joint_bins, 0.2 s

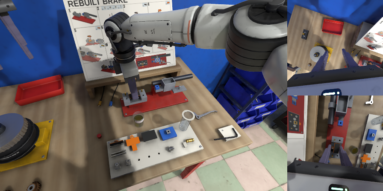R joints 102 -9 -114 54 -69 81 -48, 527 41 79, 2 -10 -100, -96 -28 1, 34. L joints 123 58 -95 103 -83 108 -92, 455 342 286, 18 18 -97, 70 -71 0, 60. Torso joints 333. Base. Head 0 48. Camera 149 1 481, 67 0 -74, 0 -100 0

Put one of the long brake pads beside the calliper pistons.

127 127 128 127 128 128 128 0 128 129 128 128 128 128 128 119 128 128 128 128 128 128
